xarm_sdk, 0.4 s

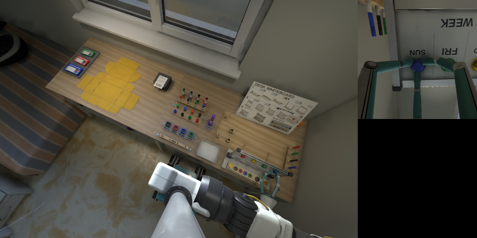R 311 -490 168, 100 -3 0, 2 87 50, 19, tips 0 -16 198, 14 7 199, -15 8 199. Base. Camera 31 11 1176, 33 16 -93, 42 -91 -1
arm.set_servo_cartesian([310.7, -490.4, 168.3, 89.6, 59.9, 88.1])
arm.set_gripper_position(94)
arm.move_thumb(0.0, -15.8, 198.5)
arm.move_index(13.9, 7.1, 199.0)
arm.move_middle(-14.5, 8.3, 198.9)
base.move(0.0, 0.0, 0.0)

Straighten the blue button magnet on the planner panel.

arm.set_servo_cartesian([310.6, -490.4, 170.7, 89.4, 59.9, 87.9])
arm.set_gripper_position(22)
arm.move_thumb(0.0, -1.8, 193.5)
arm.move_index(-7.1, -3.9, 191.0)
arm.move_middle(4.5, -2.6, 190.9)
base.move(0.0, 0.1, 0.0)
